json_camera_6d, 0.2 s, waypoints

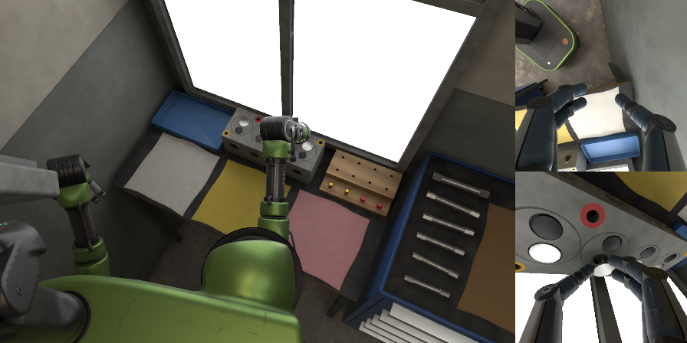R 97 -114 1290, -12 0 99, -99 1 -12, 21, tips 0 -18 145, 12 18 146, -12 21 146. L -485 52 1166, 7 44 90, -69 -63 36, 40, tips 0 29 146, 12 -28 147, -12 -28 147. Base. Camera 1247, -7 -44 -90
{"right": {"position": [0.097, -0.114, 1.290], "rotation": [0.007, 1.000, 0.005, -0.993, 0.008, -0.122], "gripper": 0.021, "thumb": [0.000, -0.018, 0.145], "index": [0.012, 0.018, 0.146], "middle": [-0.012, 0.021, 0.146]}, "left": {"position": [-0.485, 0.052, 1.166], "rotation": [-0.721, 0.644, -0.255, -0.689, -0.628, 0.360], "gripper": 0.040, "thumb": [0.000, 0.029, 0.146], "index": [0.012, -0.028, 0.147], "middle": [-0.012, -0.028, 0.147]}, "base": [0.000, 0.000, 0.000]}

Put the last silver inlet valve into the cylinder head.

{"right": {"position": [0.097, -0.114, 1.290], "rotation": [0.007, 1.000, 0.005, -0.993, 0.008, -0.121], "gripper": 0.023, "thumb": [0.000, -0.020, 0.145], "index": [0.012, 0.020, 0.146], "middle": [-0.012, 0.023, 0.146]}, "left": {"position": [-0.485, 0.052, 1.166], "rotation": [-0.721, 0.644, -0.255, -0.689, -0.628, 0.361], "gripper": 0.040, "thumb": [0.000, 0.029, 0.146], "index": [0.012, -0.028, 0.147], "middle": [-0.012, -0.028, 0.147]}, "base": [0.000, 0.000, 0.000]}
